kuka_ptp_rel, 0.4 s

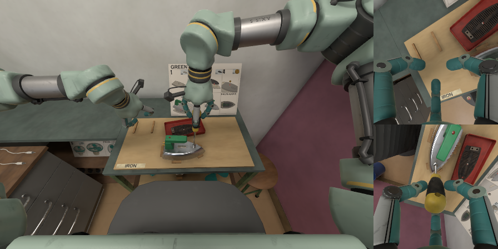R joints 118 19 -101 107 -95 98 -119, 419 -34 247, 0 0 -100, 99 -12 0, 35, tips 0 -25 146, 22 13 146, -23 13 146. L joints 104 49 -96 131 -139 99 -35, 486 198 196, 48 -2 -88, 1 -100 3, 40, tips 0 28 132, 24 -14 133, -24 -14 133. Torso joints 388. Base. Camera 105 1 561, 67 0 -75, 0 -100 0

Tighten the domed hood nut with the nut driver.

R: PTP_REL {A1 -0.08, A2 0.17, A3 -0.27, A4 0.41, A5 0.04, A6 -0.61, A7 -12.16}
R: GRIP(10.8)
R: SET_thumb({thumb_x 0.0, thumb_y 15.0, thumb_z -10.1})
R: SET_index({index_x -20.8, index_y -12.2, index_z -16.8})
R: SET_middle({middle_x 20.6, middle_y -11.8, middle_z -15.8})
L: GRIP(39.4)
